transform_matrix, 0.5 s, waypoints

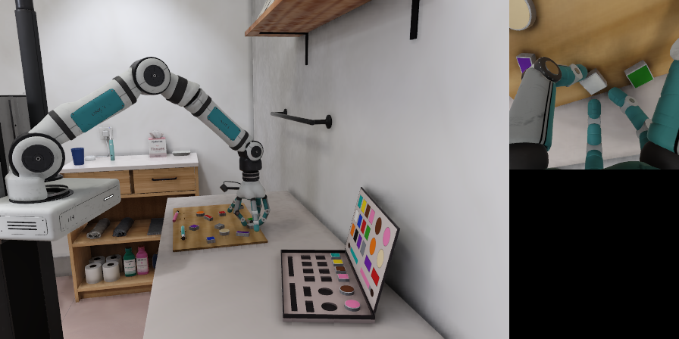R 551 389 33, 0 0 -100, 84 54 0, 38, tips 0 -27 147, 113 -36 129, 16 22 147, -16 22 147, -113 -36 129. Base. Camera 717 -851 474, -12 97 -20, 99 12 -2
matrix: -0.544 0.839 0.001 0.551 0.839 0.544 -0.003 0.389 -0.002 -0.001 -1.000 0.033; gripper: 0.038; thumb: 0.000 -0.027 0.147; index: 0.113 -0.036 0.129; middle: 0.016 0.022 0.147; ring: -0.016 0.022 0.147; little: -0.113 -0.036 0.129
base: 0.000 0.000 0.000

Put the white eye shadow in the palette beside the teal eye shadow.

matrix: -0.544 0.839 0.001 0.551 0.839 0.544 -0.002 0.390 -0.002 0.000 -1.000 0.026; gripper: 0.013; thumb: 0.000 -0.018 0.145; index: 0.111 -0.035 0.131; middle: 0.011 0.016 0.145; ring: -0.011 0.016 0.145; little: -0.111 -0.035 0.131
